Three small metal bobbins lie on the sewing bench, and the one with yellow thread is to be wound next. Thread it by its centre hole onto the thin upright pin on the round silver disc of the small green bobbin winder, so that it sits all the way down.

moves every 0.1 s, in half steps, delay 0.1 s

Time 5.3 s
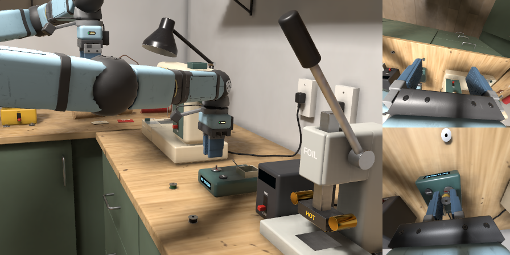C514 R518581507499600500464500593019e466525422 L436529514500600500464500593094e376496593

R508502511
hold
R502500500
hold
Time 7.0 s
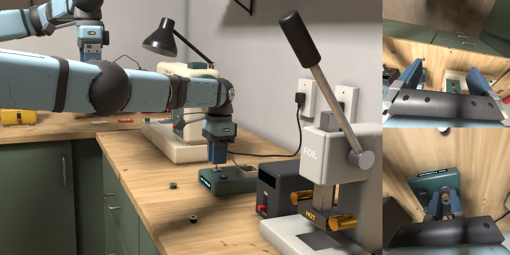C514 R520587508500600500464500593019e463528427 L436529514500600500464500593094e376496593

R500508500
R500504500
hold
hold
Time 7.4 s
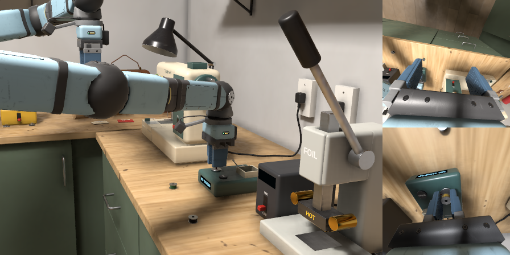C514 R520588508500600500464500593019e462529427 L436529514500600500464500593094e376496593

hold
R498502500
hold
R498502502
hold
R498502500
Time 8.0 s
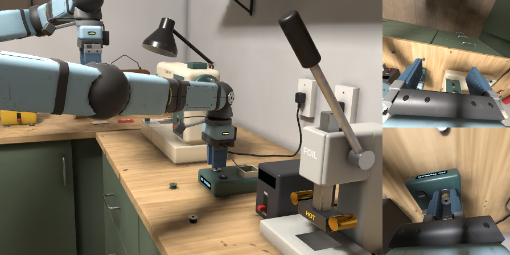C514 R519589508500600500464500593019e462529427 L436529514500600500464500593094e376496593

R500502500
hold
hold
hold
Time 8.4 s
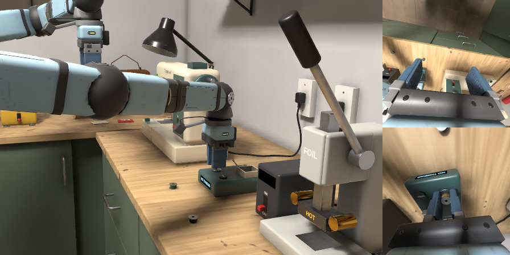C514 R519589508500600500464500593019e462529427 L436529514500600500464500593094e376496593

R500504500
R500510500
R500512500
R500508500
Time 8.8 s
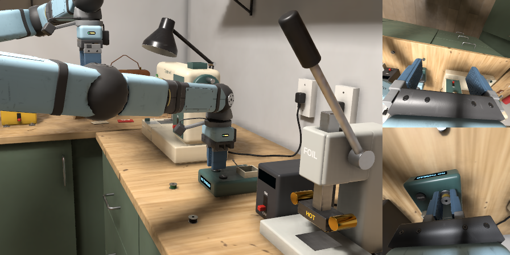C514 R519590508500600500464500593019e462530427 L436529514500600500464500593094e376496593

R500504500
hold
hold
R500502500500500500521
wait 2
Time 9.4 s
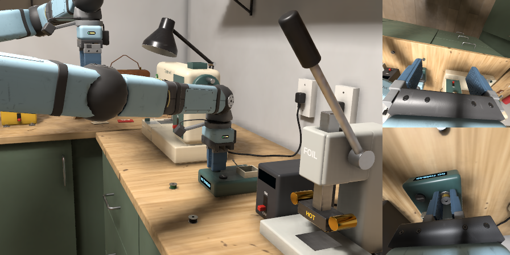C514 R519591508500600500464500593020e462530427 L436529514500600500464500593094e376496593

hold
hold
hold
R500492500
R498476500
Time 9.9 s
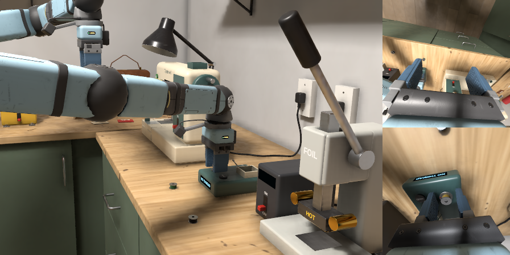C514 R519591508500600500464500593040e462530427 L436529514500600500464500593094e376496593

R493454497
R487432495
R478422490
R464424485
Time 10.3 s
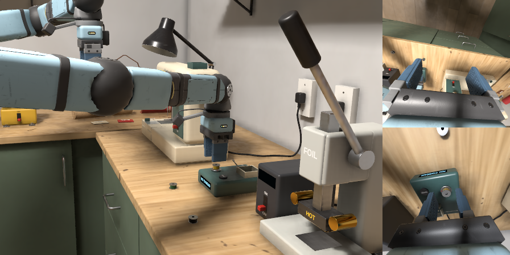C514 R517579507500600500464500593040e468523420 L436529514500600500464500593094e376496593

R460440484
R465460487
R476478493
R489492498
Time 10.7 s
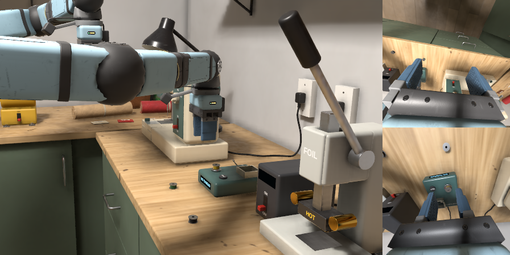C514 R509568504500600500464500593040e472519411 L436529514500600500464500593094e376496593

hold
hold
hold
hold
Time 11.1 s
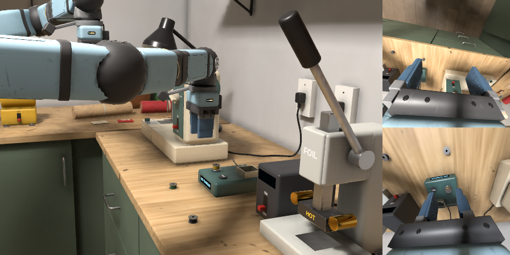C514 R509567504500600500464500593040e472519411 L436529514500600500464500593094e376496593

R500500500
hold
hold
hold
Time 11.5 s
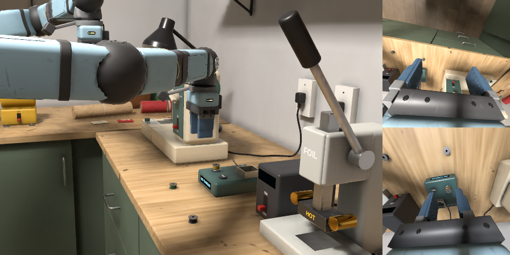C514 R509567504500600500464500593040e472519411 L436529514500600500464500593094e376496593

hold
hold
hold
hold
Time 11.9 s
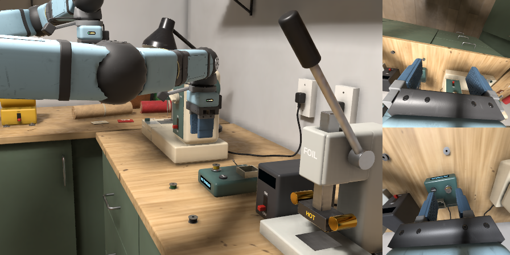C514 R509567504500600500464500593040e472519411 L436529514500600500464500593094e376496593

done
